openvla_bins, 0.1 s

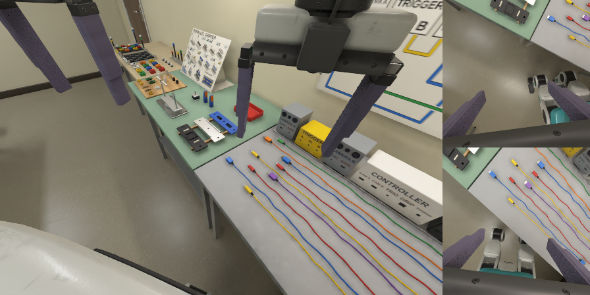R 102 -17 275, 0 70 71, 95 23 -22, 128. L -233 -102 291, 0 70 71, 95 23 -22, 128. Base. Head 19 46. Camera 500, 0 -70 -72

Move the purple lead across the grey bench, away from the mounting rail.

128 128 128 128 128 128 255 128 128 128 128 128 128 255 132 128 128 128 128
